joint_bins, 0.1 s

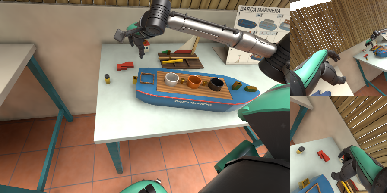R joints 81 70 -70 118 43 -71 48, 561 -289 162, 18 -20 -96, 98 2 18, 38, tips 15 10 125, 15 83 125, 6 44 74, -10 40 66, -21 39 60. L joints 112 117 -83 107 156 -67 -48, 367 410 344, 32 -59 -74, -65 43 -62, 61, tips 15 -9 124, 23 -84 125, 7 -84 125, -10 -40 66, -21 -39 59. Torso joints 217. Base. Head -32 43. Camera 137 -44 461, 51 -38 -77, -52 -85 8

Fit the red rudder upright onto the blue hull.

129 107 122 111 117 113 131 100 128 128 128 128 128 128 128 128 128 128 128 128 128 128 128 128 128 128 128 128 128 128 161 128 128 128 128 128 128 128 128 128 128 128 128 128 128 128 128 128 128 128 128 128
